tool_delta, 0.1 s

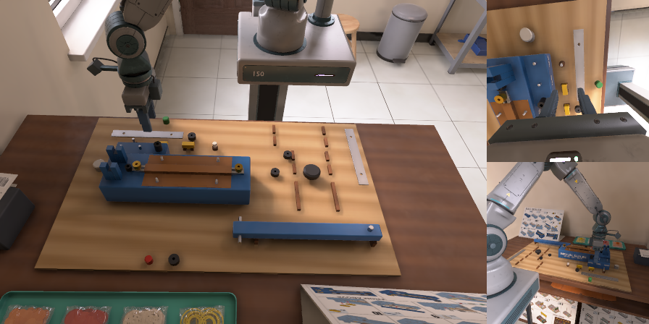R -219 549 576, 0 100 0, 1 0 100, 38. Base. Camera 646, 2 77 63, 100 -3 0

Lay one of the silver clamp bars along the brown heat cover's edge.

R522528528500500500500 B500500500
